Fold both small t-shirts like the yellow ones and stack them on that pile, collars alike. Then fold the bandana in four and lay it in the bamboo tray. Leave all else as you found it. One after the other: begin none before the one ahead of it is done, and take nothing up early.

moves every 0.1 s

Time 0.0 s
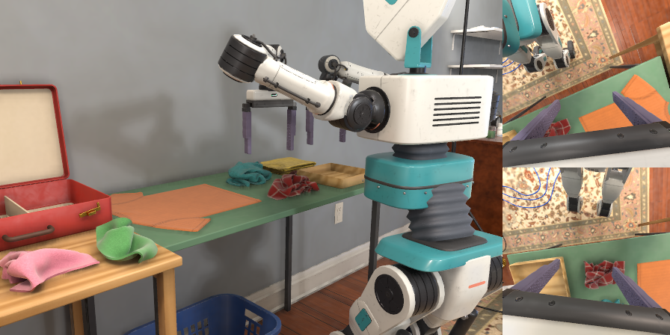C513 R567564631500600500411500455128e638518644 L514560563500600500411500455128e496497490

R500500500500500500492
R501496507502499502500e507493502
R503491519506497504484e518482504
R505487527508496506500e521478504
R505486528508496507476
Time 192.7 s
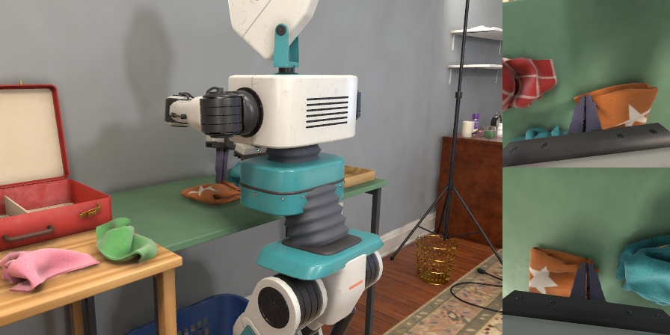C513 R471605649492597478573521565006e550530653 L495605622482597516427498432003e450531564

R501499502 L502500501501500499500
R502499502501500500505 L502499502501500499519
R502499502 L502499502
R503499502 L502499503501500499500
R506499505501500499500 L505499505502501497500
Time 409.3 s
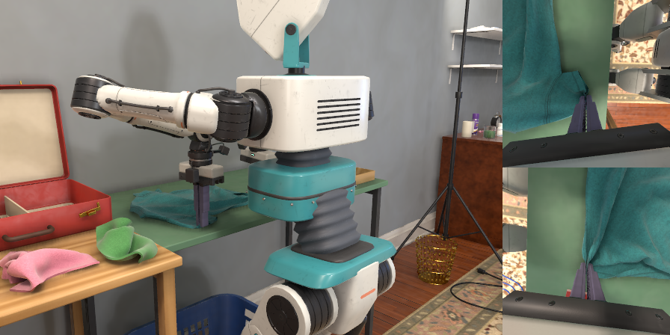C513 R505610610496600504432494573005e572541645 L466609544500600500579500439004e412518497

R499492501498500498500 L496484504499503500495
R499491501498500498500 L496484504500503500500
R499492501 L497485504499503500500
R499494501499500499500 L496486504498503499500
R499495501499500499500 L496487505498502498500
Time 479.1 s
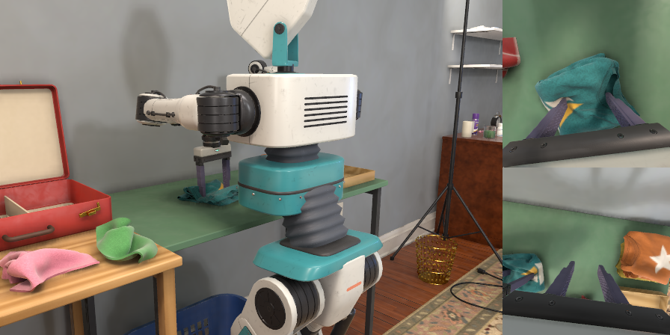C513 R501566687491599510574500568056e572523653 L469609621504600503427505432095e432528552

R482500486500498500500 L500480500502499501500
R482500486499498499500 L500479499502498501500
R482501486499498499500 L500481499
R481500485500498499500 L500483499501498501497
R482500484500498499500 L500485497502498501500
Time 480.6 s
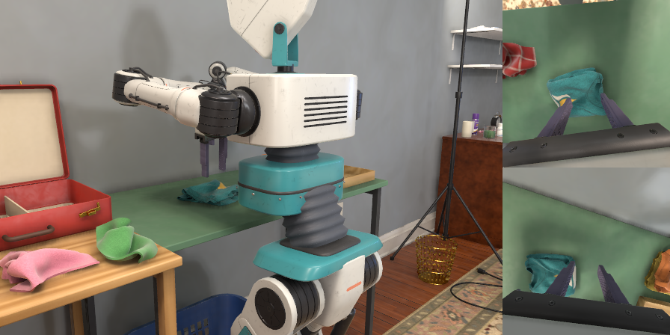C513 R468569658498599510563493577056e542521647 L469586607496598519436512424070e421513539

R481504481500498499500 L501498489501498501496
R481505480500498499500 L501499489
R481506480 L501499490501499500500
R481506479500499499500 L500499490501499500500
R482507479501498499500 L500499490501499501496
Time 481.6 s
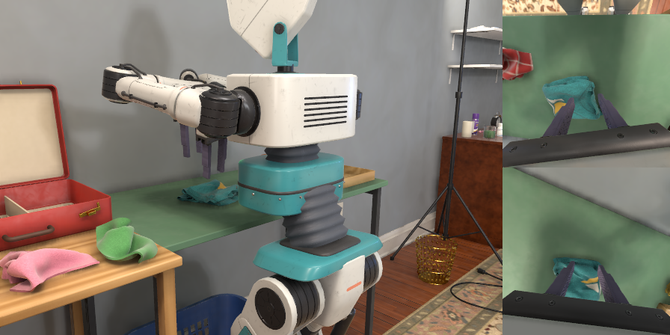C513 R448576635502599511558490581056e520522634 L470584596492597525440515421058e417511533

R483511477500498499500 L501499492501499501500
R484511477500499499500 L501500492
R485510478500499499500 L501500492501499500500
R491506487
R497502496 L500500499
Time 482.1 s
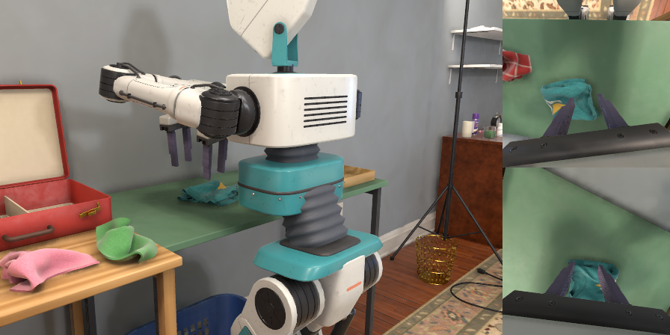C513 R440581624504599511556489582056e511524626 L471584592491596526441516421058e416511531

hold
hold
R502507495501499500500 L500507502501498501500
R504514490501498501500 L499513503502497501500
R505517488501498501500 L499515504502498501500
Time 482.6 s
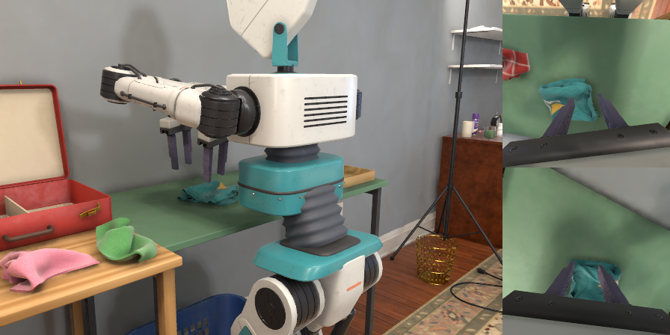C513 R441584621503599512555489583056e512526627 L471587593489596527443517419058e417512532

R505516487501499501500 L499515504501498501500
R504516487501499501500 L499515504501498501500
R504516488 L499515504502498501500e504503506
R505516488501498500500 L499515504502497501500e502504505
R504515488501498501500 L499513504502497501500
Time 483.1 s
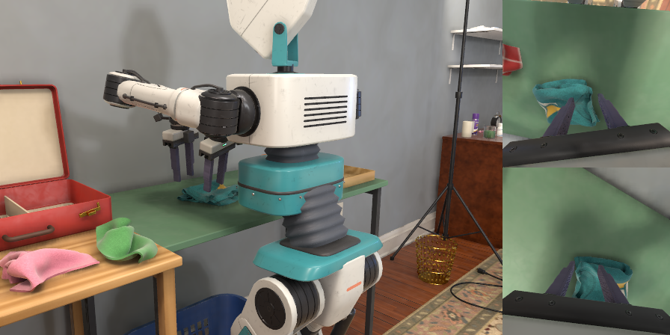C513 R443593615501599514553487584056e514531628 L470595595486595529446518418058e418515535

R502509492 L499509502
hold
L500500500
hold
R500501500 L500500500500500501500
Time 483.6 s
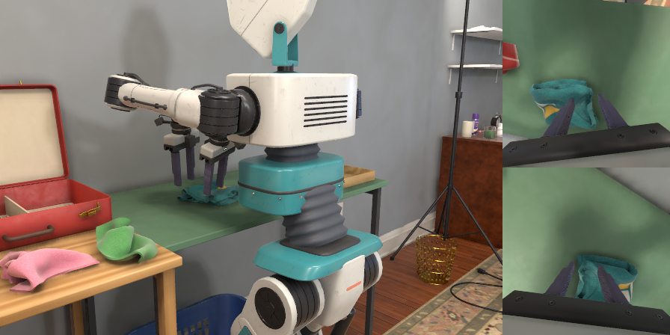C513 R444595612500599514552488584056e514532628 L470598596485594530447518417058e418517536

R501505500 L500504501499500502500
R501510500499500499500 L501508502498501502500
R501512500 L501509502497501502500
R501512499499501500500 L500509502497500502500
R500511500498501500500 L500509501497500502500
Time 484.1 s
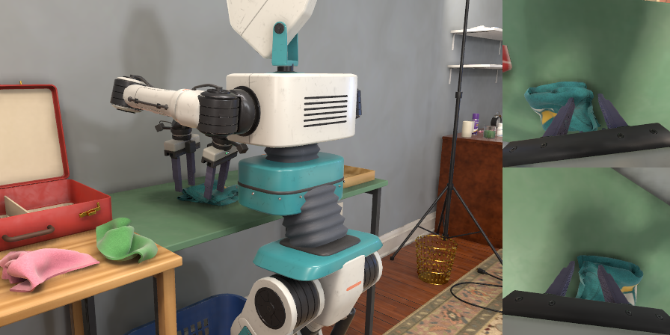C513 R444601612501599513553489584056e514535628 L470602597482595526446512417058e421518540

R500511500 L500509501498501502500
R500511500 L500508501
R500510500 L500508500
R500510500 L500508500
R500510500 L500508500
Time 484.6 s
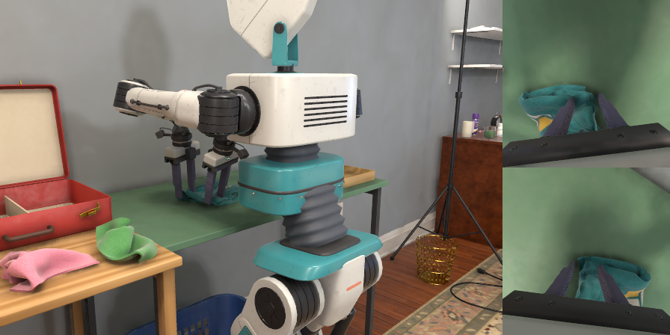C513 R444606612502599512553489584056e515538628 L470606597481595525445511417058e422521542

R500509500 L500507500
R500508500 L500506500
R500505500 L500504500
R500502500
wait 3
R500502500 L500502500
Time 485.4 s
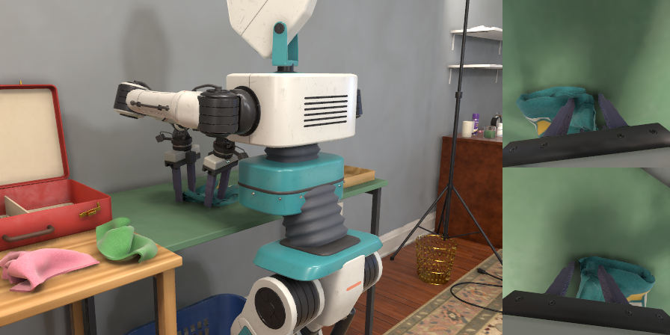C513 R444609612502599512553489584056e515539628 L470608597481595525445511417058e422522542

R500503500
R500503500 L500502500
R500503500 L500502500
R500504501 L499503500499500500500
hold
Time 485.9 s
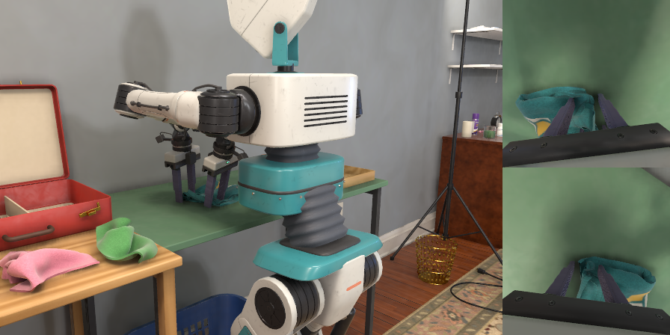C513 R444610613502599512553489584056e515539628 L470609597481595525445511417058e422522542

R500504500
L500503500
R500505501
L499503501
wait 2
L499503500
R500505501 L499504500
hold
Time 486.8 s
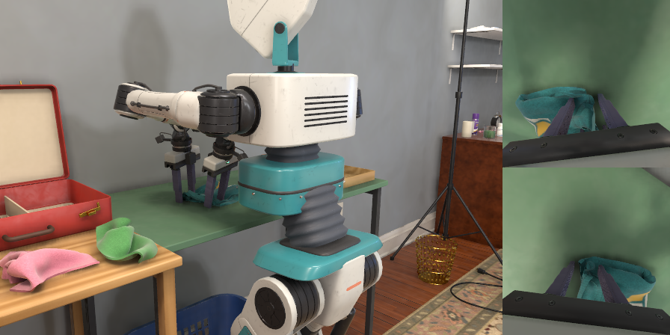C513 R444610613502599512553488584056e514540627 L470609597481595525445511417057e422523542

hold
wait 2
R501505502499500501493 L500503502499499500492
R502505503499500501486 L501503503499499500485
R503505505500500500500 L502503504500499500500
R503505506501500499479 L502503504501500499478
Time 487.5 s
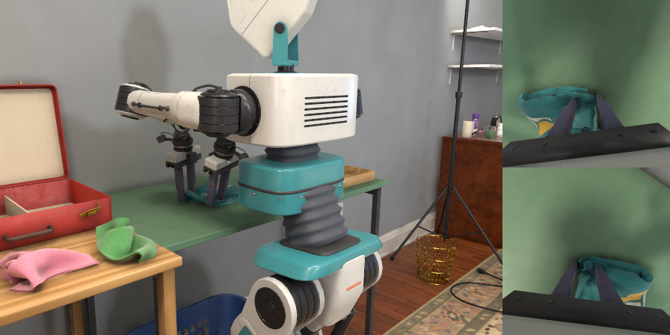C513 R445610614502599514553487584036e515539628 L471609599482595526446513417038e423523542

R502506503501500499500 L501504503
R501506502501500499490 L500504502501500499490
R502505504502500499490 L501503503502500499490
R502506503502500499492 L501504502501501499493
R502505504501500499500 L501504503501501498500
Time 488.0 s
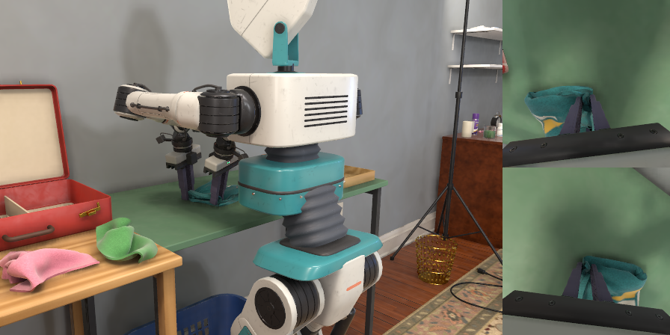C513 R446610615505598518553483583021e514539627 L472609600484594530446517418020e422524542

R502505504500500499490 L501504503501500499490
R503505505500500499490 L502503503
R503506505500500500493 L501503503499500500495
R503505505 L501503504
R503505505500500500494 L502503504
